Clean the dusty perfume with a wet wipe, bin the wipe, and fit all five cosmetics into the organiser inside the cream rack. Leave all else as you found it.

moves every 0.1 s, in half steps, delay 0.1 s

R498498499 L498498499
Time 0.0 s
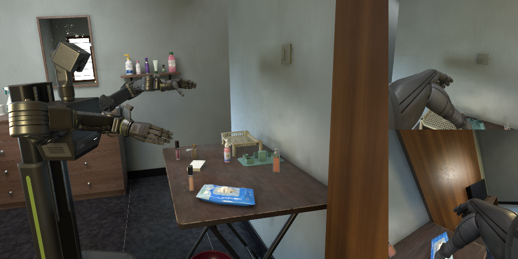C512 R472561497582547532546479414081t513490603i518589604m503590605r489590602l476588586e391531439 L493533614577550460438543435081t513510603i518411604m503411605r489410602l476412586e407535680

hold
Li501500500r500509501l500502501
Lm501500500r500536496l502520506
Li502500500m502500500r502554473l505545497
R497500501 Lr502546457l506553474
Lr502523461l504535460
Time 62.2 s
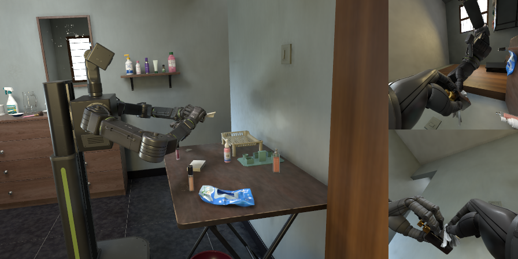C512 R506565615537527589538408512000t513534605i514545606m505536558r492535551l482534546e460573502 L500570621578528444524569569014t513476604i520450606m505450606r491464547l482465543e417571710

R500508491
R509492505
R511480517
R506478519
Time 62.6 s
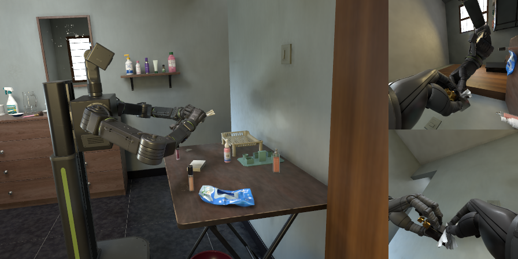C512 R506566614537527589539409512000t513534605i514545606m505536558r492535551l482534546e459574501 L500569621578528445524568569014t513476604i520450606m505450606r491464547l482465543e417570710

R494490511
R487506495
R486518484
R490520481
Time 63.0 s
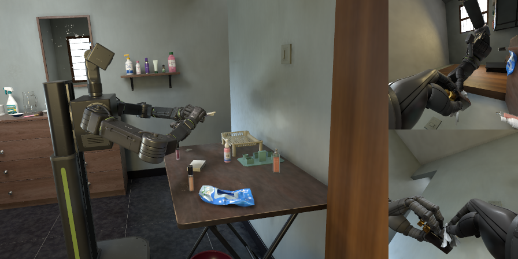C512 R506565615537527589539409512000t513534605i514545606m505536558r492535551l482534546e460573502 L500570621578528445524569569014t513476604i520450606m505450606r491464547l482465543e417571710

R500508491
R509492505
R511480517e516486517
R506478519
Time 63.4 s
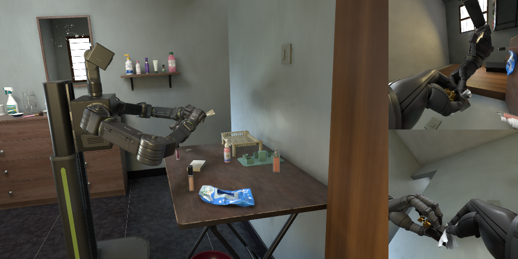C512 R506566614537528589539409512000t513534605i514545606m505536558r492535551l482534546e459575501 L500569621578528445524568569014t513476604i520450606m505450606r491464547l482465543e417570710

R495490509
R487506495
R486518484
R490520481
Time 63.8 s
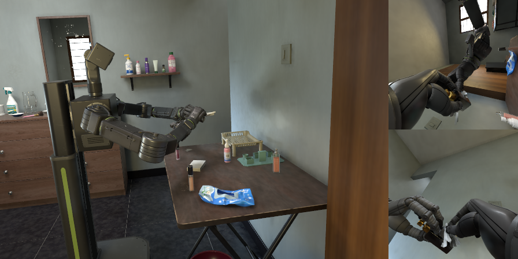C512 R506565615537527589539409512000t513534605i514545606m505536558r492535551l482534546e460573502 L500570621578528445524569569014t513476604i520450606m505450606r491464547l482465543e417570710

R500508491
R509492505
R511480517
R506478519
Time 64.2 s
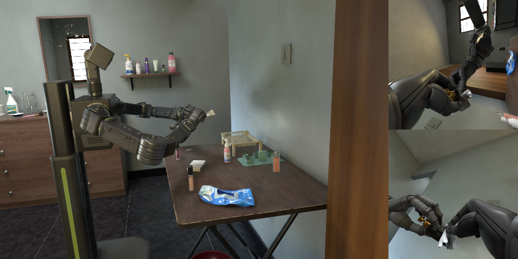C512 R506566614537528589539409512000t513534605i514545606m505536558r492535551l482534546e459574501 L500569621578528445524568569014t513476604i520450606m505450606r491464547l482465543e417570710

R494490511
R487506495
R486518484
R490520481
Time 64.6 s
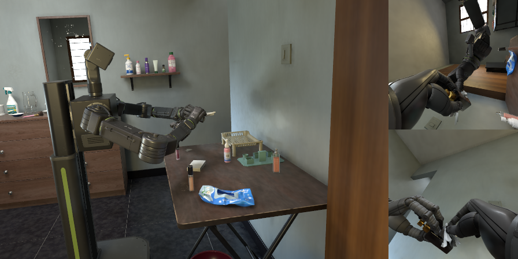C512 R506565615537527589539409512000t513534605i514545606m505536558r492535551l482534546e460574502 L500570621578528445524569569014t513476604i520450606m505450606r491464547l482465543e417570710

R500508491
R509490505e508492506
R510480516e517482515
R506478519e518482518
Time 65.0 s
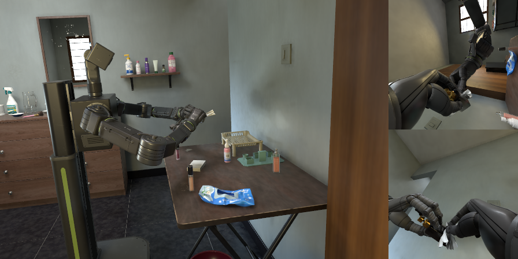C512 R506566614537527589539409512000t513534605i514545606m505536558r492535551l482534546e459575501 L500569621578528445524568569014t513476604i520450606m505450606r491464547l482465543e417570710

R494492511e507496508
R487506495
R486518484
R490520481
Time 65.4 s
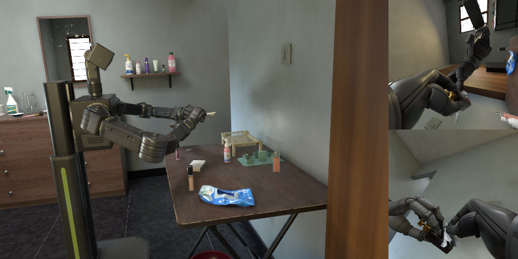C512 R506565615537527589539409512000t513534605i514545606m505536558r492535551l482534546e460573502 L500570621578528445524569569014t513476604i520450606m505450606r491464547l482465543e417571710

R499506493
R507494504
R507488508
R503492506
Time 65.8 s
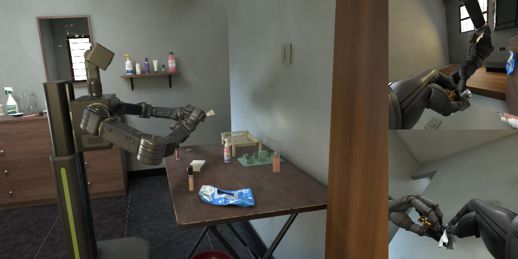C512 R506566614537527589539409512000t513534605i514545606m505536558r492535551l482534546e459574501 L500569621578528445524568569014t513476604i520450606m505450606r491464547l482465543e417571710

hold
hold
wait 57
R499496497498498499500 L497498496507502495500
R500492496496498498500 L497498496514504489500
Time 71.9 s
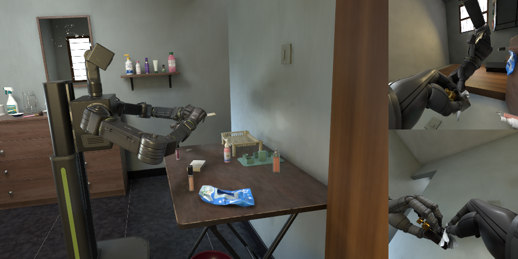C512 R506566615537527589539409512000t513534605i514545606m505536558r492535551l482534546e459574502 L500569621578528445524569569014t513476604i520450606m505450606r491464547l482465543e417571710

R499488493493496496500 L497500496523506482500
R498488490490494497500 L496500495529508479500t500480494m499510496
R497488487490494497500 L496502495533510476500
R496488487491494495500 L496500495535510475500
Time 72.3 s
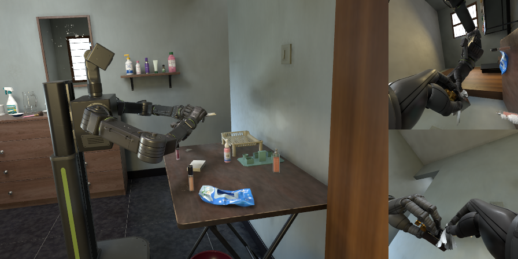C512 R506565614536530588537409517000t513534605i514545606m505536558r492535551l482534546e459572500 L500570620579528445532557575014t513476604i520450606m505450606r491464547l482465543e418566711

R495490488489494494500 L497502496533508474500
R494492490489494494500 L497500496533508476500
R492494489489494494500 L497500496533508476500
R491496491490494497500 L497500496534508477500
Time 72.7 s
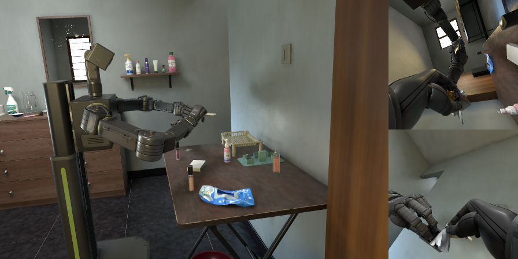C512 R506563611533535588534409524000t513534605i514545606m505536558r492535551l482534546e458570498 L500570620580526447544535583014t512476605i520450606m504449606r491464547l482465543e420559711

R491498491490494497500 L496500495535508475500
R492500494490494497500e494508495 L495500497533510474500
R493500496489494494500e496512500 L496500498533510476500
R492502498489494494500e496514500 L497500496533510476500
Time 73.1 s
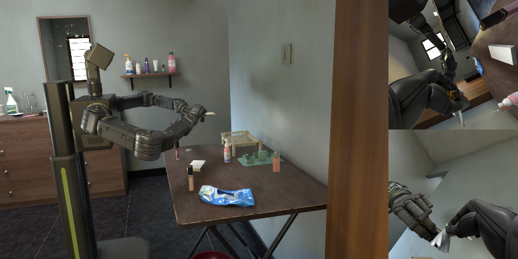C512 R505563610531540586531410531000t513534605i514545606m505536558r492535551l482534546e457569496 L500570619582525448552510585014t512476605i520450606m504449606r491464547l482465543e421551710

R493500501489494494500e498512504 L497500496534508477500
R492502503491494495500 L497502496533508474500
R494500503491494495500 L496500498533508474500
R495502506491494495500 L496500498533508476500
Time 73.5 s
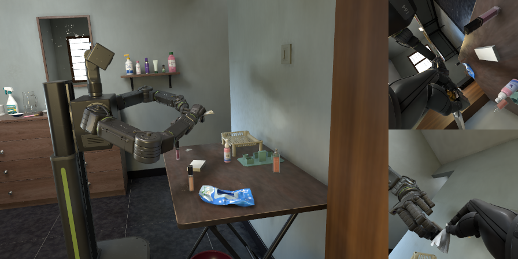C512 R504564610529545585527411538000t513534605i514545606m505536558r492535551l482534546e456571496 L500571619582523448556484581014t512476605i520450606m504449606r491464547l482465543e423544709

R495500509488494496500 L496500498534508477500
R495500509488494496500 L497500496533508476500
R497496510491494495500 L497500496529508479500t502480493i498510496m500511494
R497498510493496496500 L499500497523506482500
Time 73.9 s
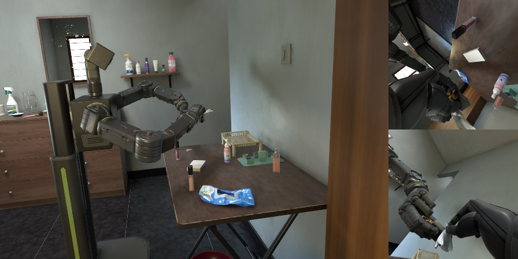C512 R503565611527549583523413544000t513534605i514545606m505536558r492535551l482534546e457570497 L499571618583521448556460573014t512476605i520450606m504449606r491464547l482465543e423536707

R493498514 L498498499514504489500
R489498517
R488498514 L496498498503500499500
L496498498
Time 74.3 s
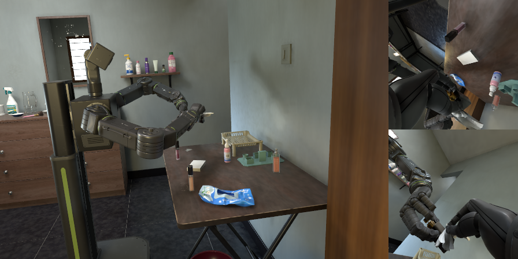C512 R503564613526551582521414547000t513534605i514545606m505536558r492535551l482534546e459566498 L499571618583520448554448566014t514476605i520450605m505450606r491464547l482465543e424531705

Lm500509496
hold
hold
hold
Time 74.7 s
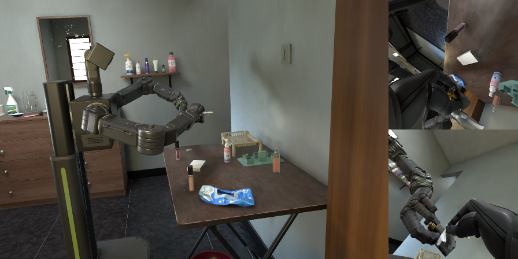C512 R502564614526551582521414547000t513534605i514546606m505536558r492535551l482534546e460564498 L499572618583520448554448566014t514476605i520449605m506450606r491464547l482465543e424531705

R496500503
R485500508
R477500510
R486502502
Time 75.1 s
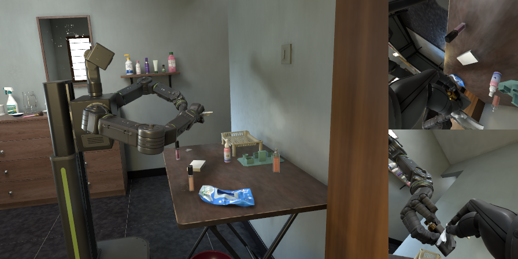C512 R502564614526551582521414547000t513534605i514546606m505536558r492535551l482534546e460563498 L499571618583520448554448566014t514476605i520449605m506450606r491464547l482465543e424531705

R504506488
R521506481
R527504482
R513498497
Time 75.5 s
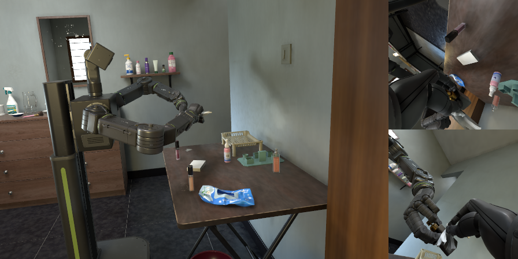C512 R502565613526551582520414547000t513534605i514546606m505536558r492535551l482534546e459565497 L499571618583520448554448566014t514476605i520449605m506450606r491464547l482465543e424531705

R491494513500500500500
R473494522e515452506
R468498517e510460503
R486502502e500498500
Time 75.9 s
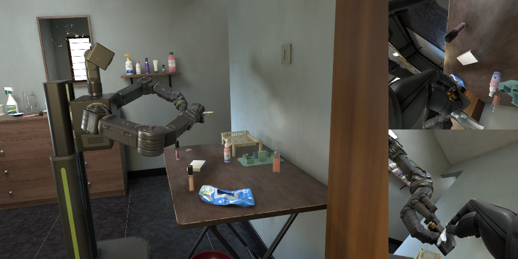C512 R502564614526551582520414547000t513534605i514546606m505536558r492535551l482534546e460564498 L499571618583520448554448566014t514476605i520449605m506450606r491464547l482465543e424531705

R506506488
R524506481
R527504482
R511498497
